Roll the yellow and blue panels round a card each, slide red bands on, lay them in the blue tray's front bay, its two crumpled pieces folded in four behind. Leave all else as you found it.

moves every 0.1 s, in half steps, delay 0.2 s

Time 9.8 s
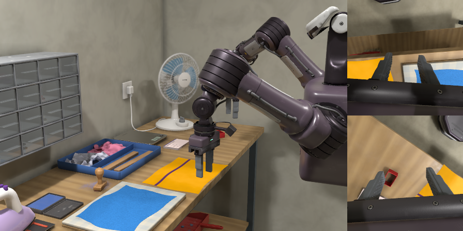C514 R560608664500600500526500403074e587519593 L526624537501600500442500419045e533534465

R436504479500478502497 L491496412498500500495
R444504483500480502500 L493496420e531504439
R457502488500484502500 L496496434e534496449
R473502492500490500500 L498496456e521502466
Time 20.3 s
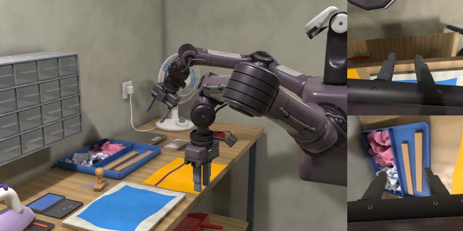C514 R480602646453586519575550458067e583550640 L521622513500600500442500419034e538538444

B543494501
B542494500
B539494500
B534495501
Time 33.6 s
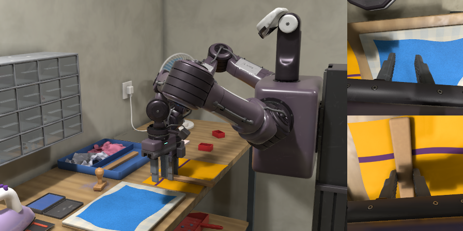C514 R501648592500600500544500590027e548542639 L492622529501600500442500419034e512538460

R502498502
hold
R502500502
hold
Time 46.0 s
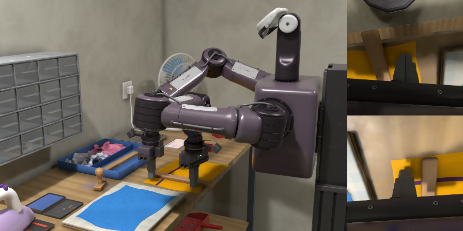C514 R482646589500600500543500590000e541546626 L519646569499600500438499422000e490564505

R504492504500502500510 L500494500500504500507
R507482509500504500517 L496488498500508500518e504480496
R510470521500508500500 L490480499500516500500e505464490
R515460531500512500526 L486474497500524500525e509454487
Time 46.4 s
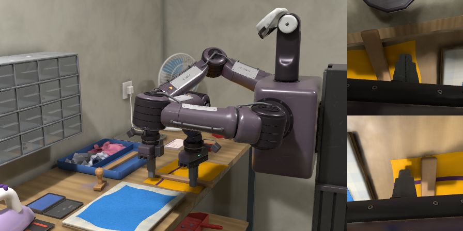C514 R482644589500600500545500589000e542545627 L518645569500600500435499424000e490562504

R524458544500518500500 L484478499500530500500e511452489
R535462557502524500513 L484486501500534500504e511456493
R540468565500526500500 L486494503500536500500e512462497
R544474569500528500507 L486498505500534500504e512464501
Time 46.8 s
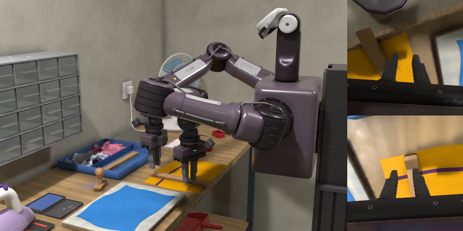C514 R487636599500600500556500583032e548539635 L515641568500600500420500440029e492552502

R544476573500528500500 L486500505500534500500e508476501
R544478571500528500505 L486498505500536500503
R544480567500528500500 L488500503500536500500
R543482559502528498500 L486498503500534500504
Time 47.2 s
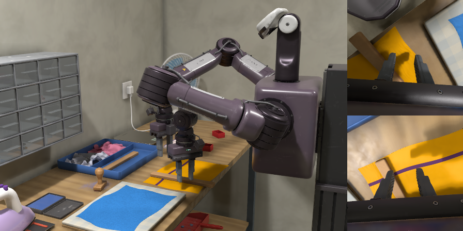C514 R496630614499600500573501569044e559537649 L511641570500600500407500463036e494546502

R540486547502530498500 L486498503500534500500
R537492535500530500500 L486500501500534500504
R535496529500530500500 L486500501500534500500
R536498527500532500503e530502522 L486498503500536500500
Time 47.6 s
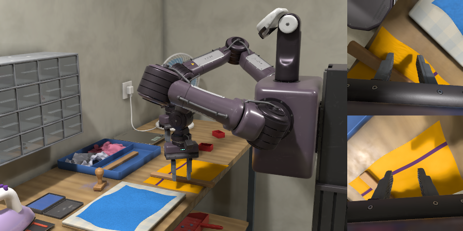C514 R504628626500600500586500551044e569537658 L508641570500600500401500489044e494545502

R536498527500532500500 L484500505500536500500
R534496527500532500504 L484504505500534500500
R534496527500532500500 L482510506500534502500
R534496525502530498505 L481512508502534502503e503496512
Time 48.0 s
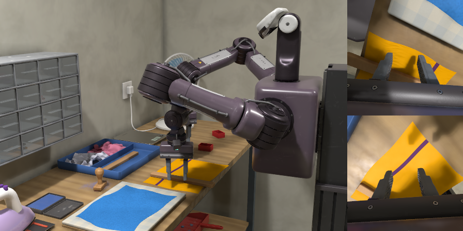C514 R512627632499600500596501528044e577538664 L504641572501600500401501516044e495545503

R532496521502526498500 L483512507502532500500
R526498518500522500500 L484508505500526500500
R517498513500516500500 L490506503500518500500
R511498507500508500500 L494504502500512500500
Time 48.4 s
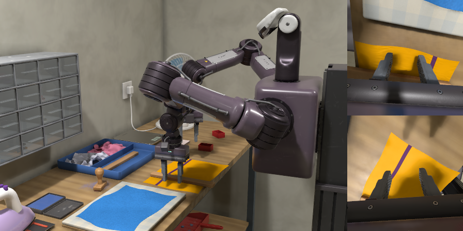C514 R518627637500600500600500508049e584540668 L500644573500600500408500539047e495544505

hold
R504498498 L500500498
hold
hold
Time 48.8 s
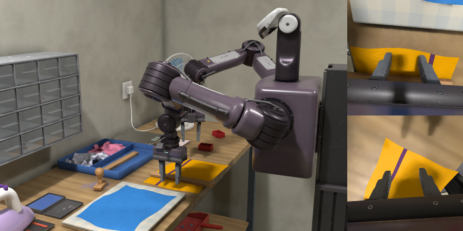C514 R519627639500600500600500504049e585541668 L499644574500600500410500544047e495544506

hold
hold
R500498496500502500500
L502498496
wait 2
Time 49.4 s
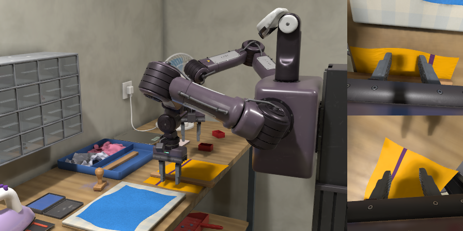C514 R519627638500600500600500504049e585541668 L499644574500600500410500544047e495544506

hold
L502508498
L502516498
L500520498
L500518498
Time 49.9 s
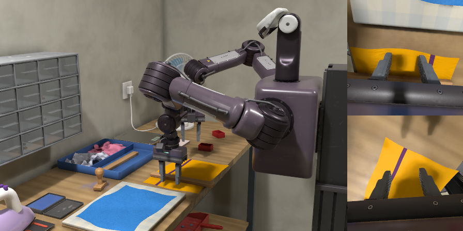C514 R519627638500600500600500504049e585541668 L499646574500600500410500544047e495545506

L502510498
hold
hold
hold
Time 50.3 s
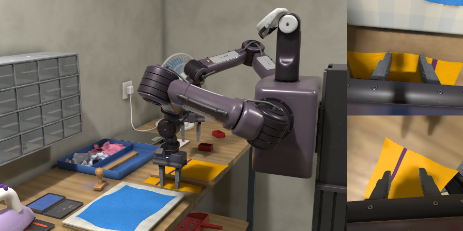C514 R519627638500600500600500504049e585541668 L499649574500600500410500544047e494547507

hold
L502502498
hold
L502502498
R502500496 L500504498500500500497
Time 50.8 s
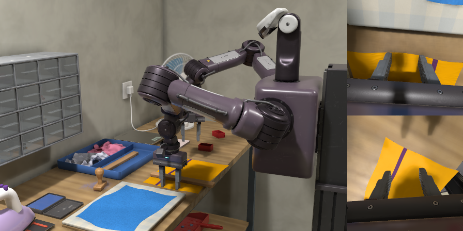C514 R519627638500600500600500504049e585541668 L499649574500600500410500544047e494547507

L502504498500500500496
L502504498500500500509
hold
L502504498500500500490
L502504498500500500490
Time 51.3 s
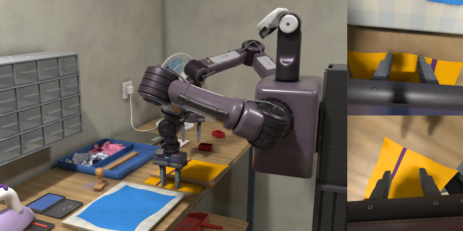C514 R519627638500600500600500504049e585541668 L499649574500600500410500543043e494547507

L502504498500500500490
L502504498500500500490
L502504498500500500490
L502504496500500500490
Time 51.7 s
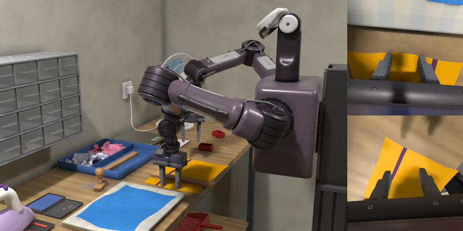C514 R519627638500600500600500504049e585541668 L499649574500600500410500543039e494547507

L502504496500500500490
L502504496500500500490
L502504496500500500490
hold
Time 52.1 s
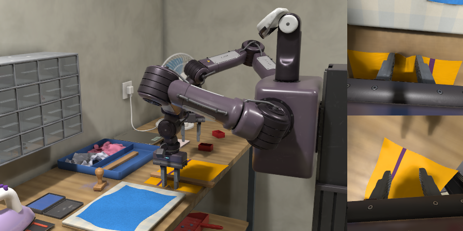C514 R519627638500600500600500504049e585541668 L499649574500600500410500543036e494547507

L502504498500500500490
L502506498500500500490
L502504496500500500490
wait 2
L502506498500500500491
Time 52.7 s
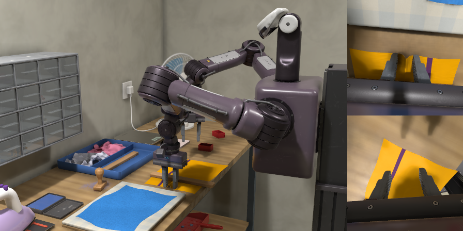C514 R519627638500600500600500504049e585541668 L499649574500600501410500543025e494547506

L502504498500500500492
L502504498500500500492
L500504498500500500492
hold
L502506496500500500495
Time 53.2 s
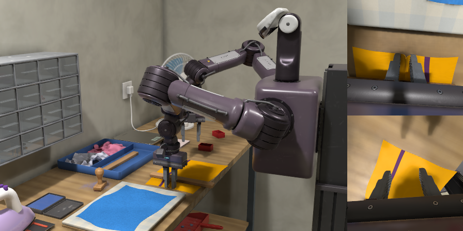C514 R519627638500600500600500504049e585541668 L499649574500600501410500543006e494547507

hold
L502504496
hold
hold
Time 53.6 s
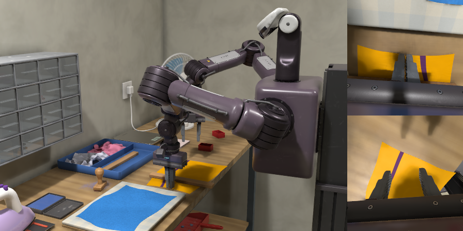C514 R519627638500600500600500504049e585541668 L499649574500600501410500543002e494547506

hold
L502494498496500502500
L502490498492500503500
L504484502490500503500
L504478504490500505500
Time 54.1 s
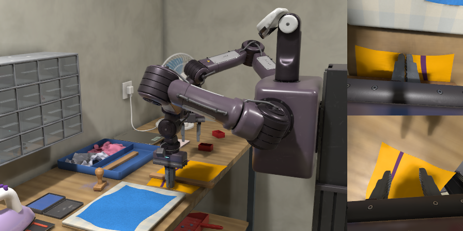C514 R519627638500600500600500504049e585541668 L499648574499600498410500543002e495546508

L506476505490502505500
R502498498 L507478507490500505500
L507482511490500505500e518482543
L507484513490500505500e522478544
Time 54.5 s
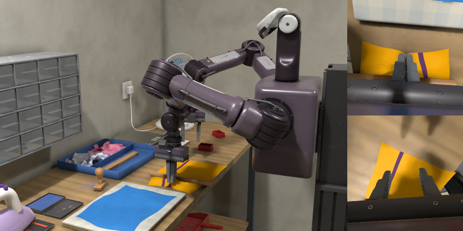C514 R519627638500600500600500504049e585541668 L500644575496599490410501544002e497543515

L509484513490500505500
L509488513490500505500
L509490517490500505500
L511494517490500505500
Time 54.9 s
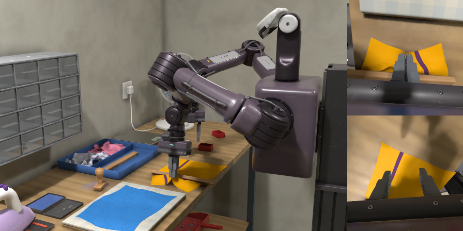C514 R519627638500600500600500504049e585541668 L502640579492598483410501544002e501539524

L511496517491500507500
L511498515491500507500
L509502515488500505500
L509506513488500505500
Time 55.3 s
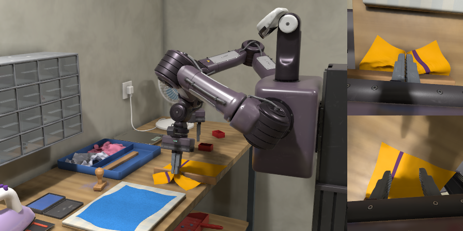C514 R519627638500600500600500504049e585540668 L504640583488596475410500544002e506540534

L509510513487500507500
L507512511487500507500
L507512509489500507500
L504510506492500505500
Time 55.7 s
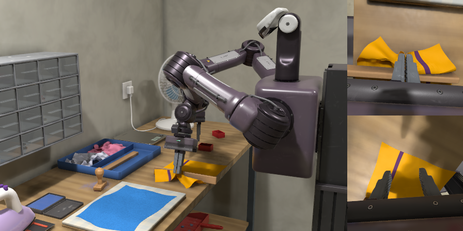C514 R519627638500600500600500504049e585540668 L505642587484592465410501543002e512542545

L504506500496500502500
hold
hold
L502498498500500500500
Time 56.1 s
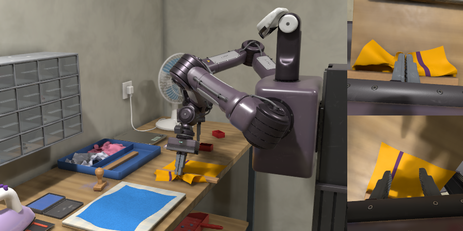C514 R519627638500600500600500504049e585540668 L506643588482591462410500543002e515544550

hold
hold
L497500492506500498500e495490488
L493502485512500495500e481482467
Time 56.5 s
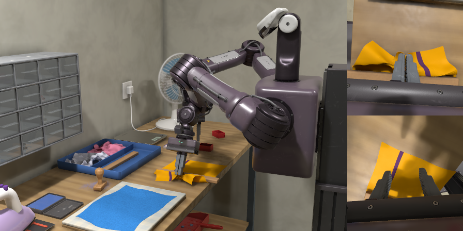C514 R519627638500600500600500504049e585540668 L506643588482590461410500543002e515544550

L490502477517500493500e468478449
L490502475521500490500e458482433
L490504475523500488500e453492424
L490506475523500488500
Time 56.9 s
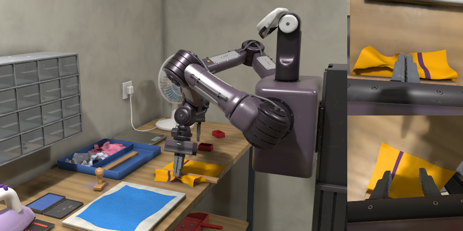C514 R519627638500600500600500504049e585540668 L504644584487595472410500543002e509540539

L490508473523500488500e453512416
L490510471523500488500e457520413
L490512471523500490500
L488514473519500490500
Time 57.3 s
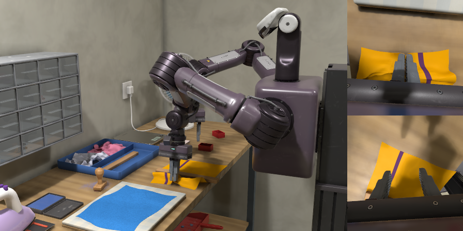C514 R519627638500600500600500504049e585541668 L502646579496599490410501543002e499541520

L490514477511500493500
L494512482
L497506490
L499502494
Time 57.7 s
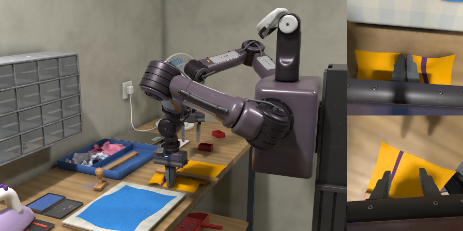C514 R519627638500600500600500504049e585541668 L499649574501600500410501544002e495544508

hold
hold
L500500498500500500500
hold
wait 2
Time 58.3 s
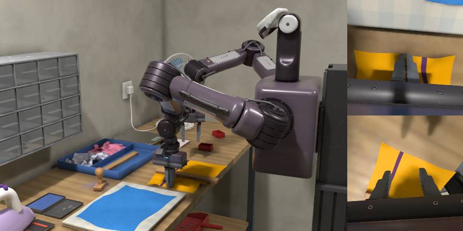C514 R519627638500600500600500504049e585541668 L499649574501600500410501544002e495544508

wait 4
L502498498500500500540
L502498498500500500540
L500500498500500500540
L500500498500500500540
L502498498500500500529
hold
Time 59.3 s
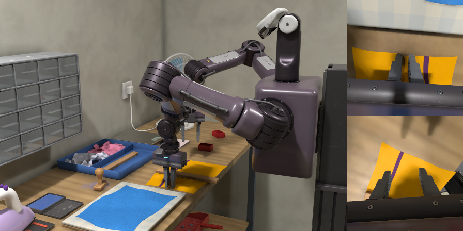C514 R519627638500600500600500504049e585541668 L499649574501600500410501544025e495544508

hold
hold
hold
L502492498
L502484496500500502500
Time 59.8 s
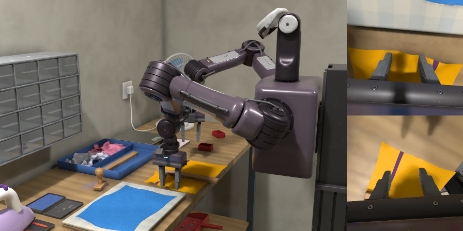C514 R519627638500600500600500504049e585541668 L499649574501600499410501544047e495544508

L501472494500498502500
L505466494500492500500
L509472489500482500500
L511484483500472500500
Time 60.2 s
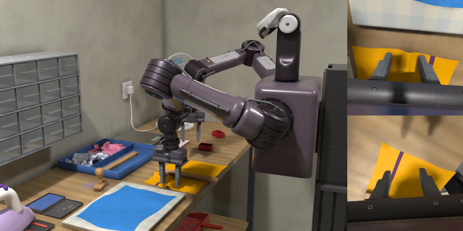C514 R519627638500600500600500504049e585541668 L499644573500600499409500541047e496542506

L513492483500468500500
L515494483500466500497
L514494481500466500497e499500484
L512494481500468500500
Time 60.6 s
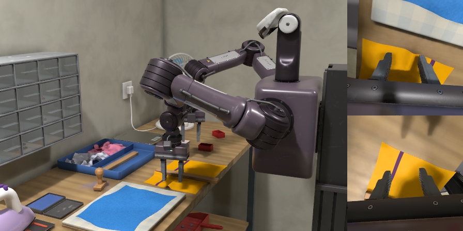C514 R519627638500600500600500504049e585541668 L502641570500600499402500519047e496542502

L515494483500468500500
L515494483500468500500
L512494481500468500500
L513492483500468500500
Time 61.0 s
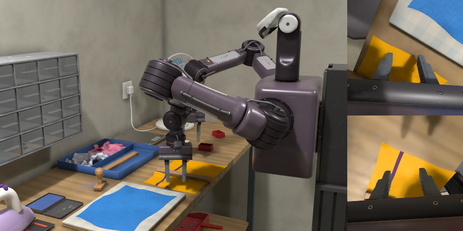C514 R519627638500600500600500504049e585541668 L505640566500600499400500494044e496542498

L515492483500468500500
L514494481500468500500
L513494483500468500500e501500484
L513494483500468500500e503498486
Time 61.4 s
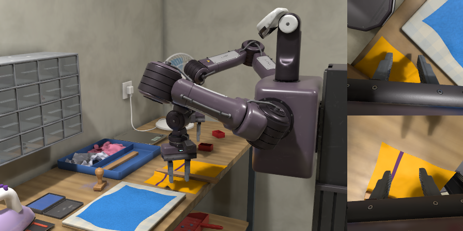C514 R519627638500600500600500504049e585541668 L507639562500600499405500470044e496543494

L515494483500468500500e501500484
L514494481500468500500
L512494481500468500500
L515494483500468498500
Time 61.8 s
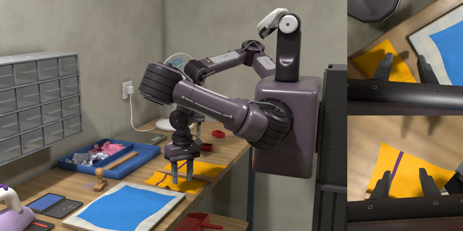C514 R519627638500600500600500504049e585541668 L510637559500600500415500447044e496543491

L513494485500472498500
L511494487500476500500
L507496489500484500500
L505498494500490500500
